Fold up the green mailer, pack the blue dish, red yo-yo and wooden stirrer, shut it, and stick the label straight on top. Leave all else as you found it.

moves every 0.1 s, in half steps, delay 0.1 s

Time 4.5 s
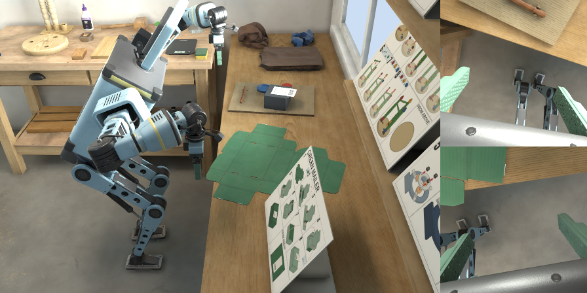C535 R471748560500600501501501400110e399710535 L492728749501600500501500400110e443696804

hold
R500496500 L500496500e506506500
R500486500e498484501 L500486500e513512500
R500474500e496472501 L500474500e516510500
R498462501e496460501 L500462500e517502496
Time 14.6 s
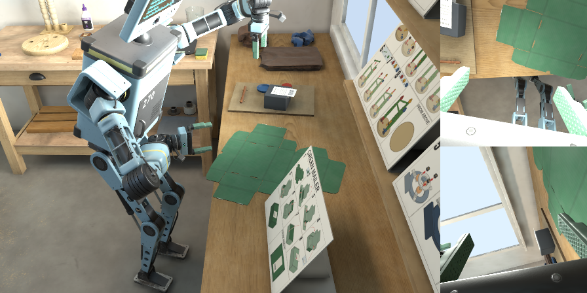C535 R480751619596502528496600505110e425733527 L534687671500600499465500406110e509667735

R490498513493494495500
R495498507496496495500
R500500503499498498500
hold
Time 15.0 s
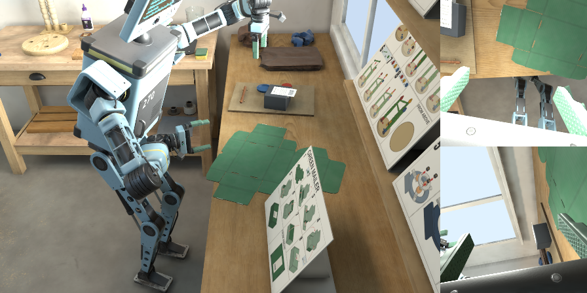C535 R479751621595500532500600500110e426734528 L534687671500600499465500406110e509667735

hold
R500500500500500500460 L467518452482486513500e497492503
R500502500500500500460 L435534403464472528500e497496505
R500504500500500500460 L421532389460464539500e505512496
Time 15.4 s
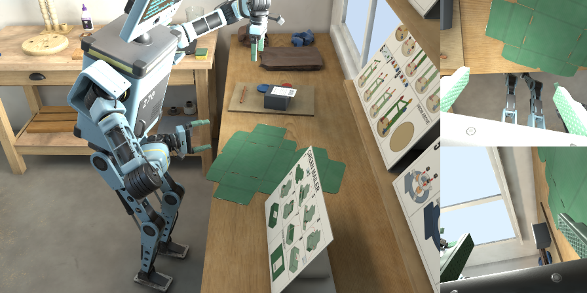C535 R479751621595500532500600500103e426734528 L530690664494599490473489404110e509666735

R500504500500500500460 L416522393462460545500
R500504500500500500460 L416510398466458553500
R500504500500500500465 L417498403471456559500
R500504500 L421488407476454565500
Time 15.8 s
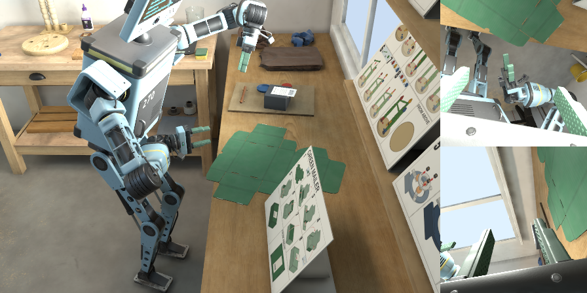C535 R479752621595500532500600500046e426734528 L512693641470586459511460409110e510671734

R500504500 L429480411482454571500
R500504500 L439474416488454576500
R500504500 L448470421491454579500e507528486
R500504500 L461466423496454582500
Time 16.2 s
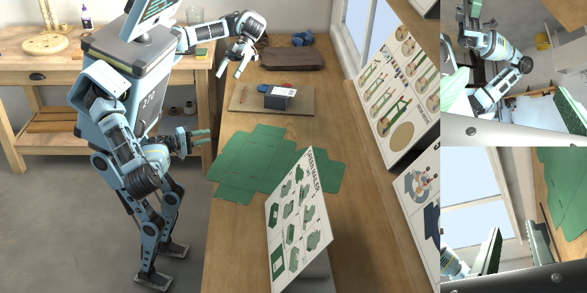C535 R479752621595500532500600500032e426734528 L498689621450557435561470427110e513679730

R498504501 L475468427502454585500
R500504500 L490472430507454589500
R500504500 L504478434510456592500
R500504500 L516486436511456593500
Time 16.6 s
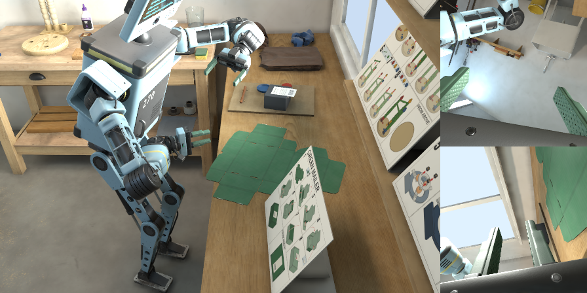C535 R479753621595500532500600500032e426734528 L494683605449525417586520454110e514684726

R500504500 L528496440514456593500
R500504500 L539510443518458595500
L555518448516454589500
R500504500 L605506463501434557500
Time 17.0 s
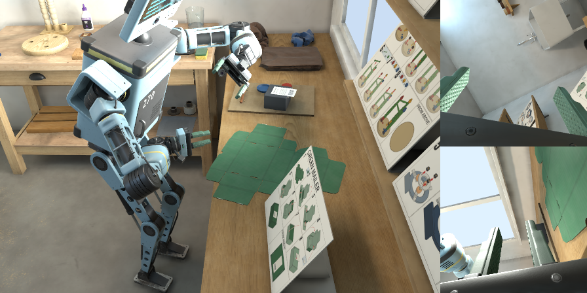C535 R479754621595500532500600500032e426735528 L500682594466505406566573480110e515687722

L655488481491416523486e499460498
R498504501 L641498496493424535500e501478492
R500504500 L594534499496446572500e503500485
R502504499 L562558502494458595500e504516486
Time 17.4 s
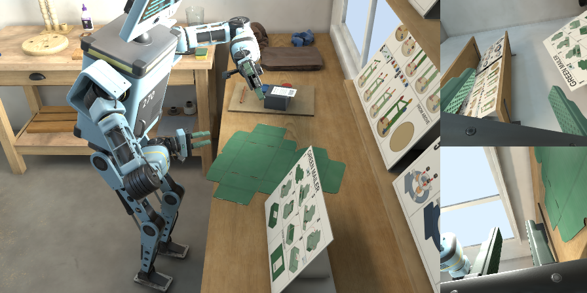C535 R479755622595500532500600500032e425735528 L528684590521498402532595505096e515681720

R500502500 L551568507494462597500
R500504500 L543580513494460597500
R500504500 L537584519494456595500
R500504500 L528594524494454589500e501536486
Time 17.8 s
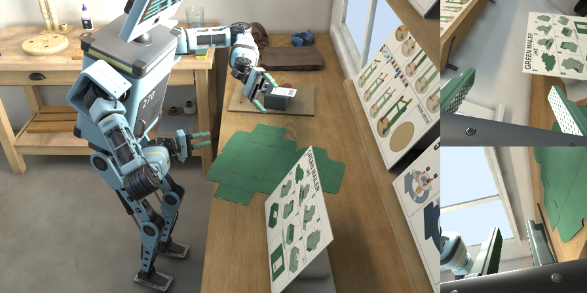C535 R479756621595500532500600500032e425735529 L539699592545517412458591496096e516687717

R500504500 L520598530496450585500e500536484
L511600538498446584500e498538486
R500502500 L502600543499444579500e497538484
R500504500 L491602547503442574500e497538484
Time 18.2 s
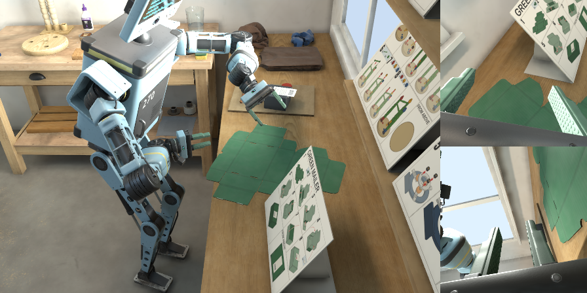C535 R479756621595500532500600500032e425736529 L543721599555547431418547467096e516695714

R500504500 L483600554504438570500e494538484
R500504500 L472596560508434564500e494536484
R500504500 L464590565512432561500e493532482
L456584572517432554500e493532482
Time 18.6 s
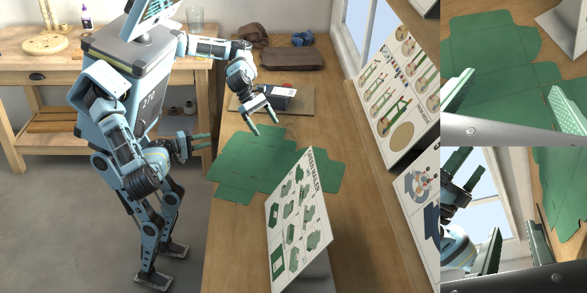C535 R479757621595500532500600500032e425736529 L537743612549577459430506429096e515704711

R500502500 L452572573522432547500e493530482
L463548552517452533500e495522485
R500502500 L484516521508480512500
hold
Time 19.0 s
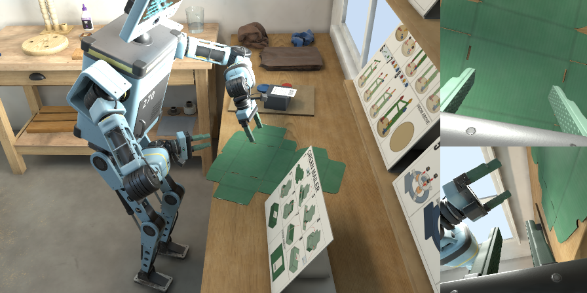C535 R479758621595500532500600500032e425736529 L529756624535593486464500407096e514710708

hold
R497536503 L504538502
R495572504 L505576506500500500500
R494584505498498501500e497528524 L505590509
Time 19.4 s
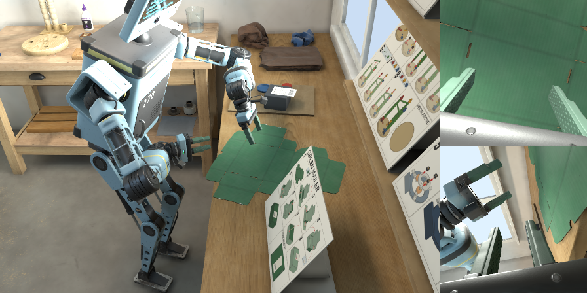C535 R478764622595500532500600500032e425737530 L529762625535593487465500406096e513712708

R495582507e501524526 L504584507
R497584503e496528529 L502580506
R497578500500500500500e493528529 L502568506
R497548500 L500552503
